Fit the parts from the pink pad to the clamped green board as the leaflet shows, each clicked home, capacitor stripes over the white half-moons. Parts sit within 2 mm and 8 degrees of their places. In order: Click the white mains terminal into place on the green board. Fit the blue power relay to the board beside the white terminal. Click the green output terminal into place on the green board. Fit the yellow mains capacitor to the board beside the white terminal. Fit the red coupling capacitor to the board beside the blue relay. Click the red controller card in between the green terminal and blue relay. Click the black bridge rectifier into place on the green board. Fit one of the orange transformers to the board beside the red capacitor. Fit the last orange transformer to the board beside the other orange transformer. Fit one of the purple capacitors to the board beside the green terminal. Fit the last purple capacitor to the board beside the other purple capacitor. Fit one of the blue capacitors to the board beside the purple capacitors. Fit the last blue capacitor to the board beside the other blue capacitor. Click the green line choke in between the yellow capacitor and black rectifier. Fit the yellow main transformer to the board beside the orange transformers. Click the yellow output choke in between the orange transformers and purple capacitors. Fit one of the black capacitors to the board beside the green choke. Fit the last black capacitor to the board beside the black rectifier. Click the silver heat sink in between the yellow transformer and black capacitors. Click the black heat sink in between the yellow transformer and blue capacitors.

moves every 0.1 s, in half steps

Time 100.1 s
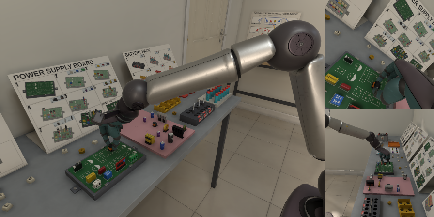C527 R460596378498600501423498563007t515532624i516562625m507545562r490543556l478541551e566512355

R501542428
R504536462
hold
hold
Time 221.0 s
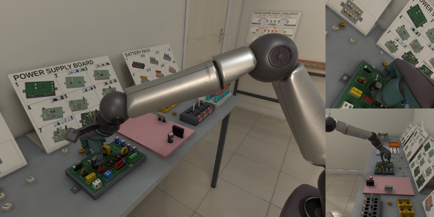C527 R449600368500600501422499562014t515526625i516568626m506542568r490542561l478541555e557518354

R502482502m500499504r499500503l500500502e504500508
R502470502t500506500i500494500m500502505r500499505l501498505
R504470502
Rt500505500i500493500
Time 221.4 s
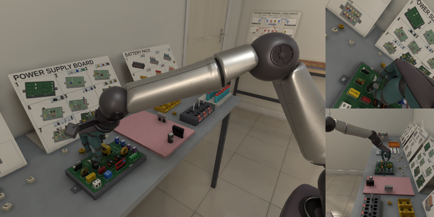C527 R449596368500600501422499562008t515531625i516563626m506544573r490541566l479539559e558518354

Rt500505500i500493500
Rt500505500i500493500
R502496500t500505500i501493500
Rt500505500i501493499
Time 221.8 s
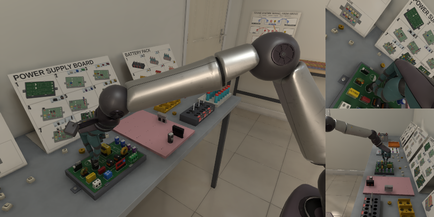C527 R449596368500600501422499562000t515536625i516555626m506544574r490541566l479539560e558518354

Rt500505500
Rt500505500
R502504500t500503499i500497499
R502510500t500507497i501492497m500500499r500500498l500500499
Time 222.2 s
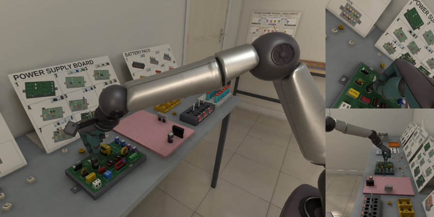C527 R449596368500600501422499562000t515540625i517552626m506544574r490541566l479539560e558518354

R504514500t500505498i501494498m500500497r500500497l500500498
R504514500t501506498i501493498l500500497
R504518502t502511496i502489496m500500497r500500497
R504520502500500500500t502513496i503486495m500500497r500500497l501501497
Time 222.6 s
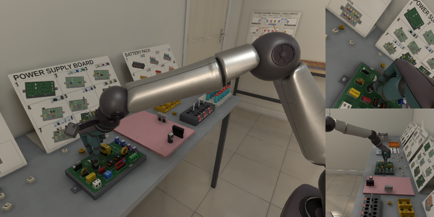C527 R449596368499600500422499562000t515540624i517550625m506544570r491541562l479539557e558518354

Rm500500497
Rm500500497r499500497l501501498
R504518502t501509497i497494497m500500497l500500498
Rt501507498i496497498r500501498l499501499
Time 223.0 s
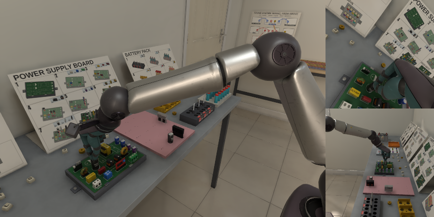C527 R449596368499600500422499562000t515541624i519550625m506544566r490541559l479540554e558518354

Rt501514495i498488495m500500499
Rm500500499r500501499l500501499
R504516504m500501498r500501498l500501498
R504506504
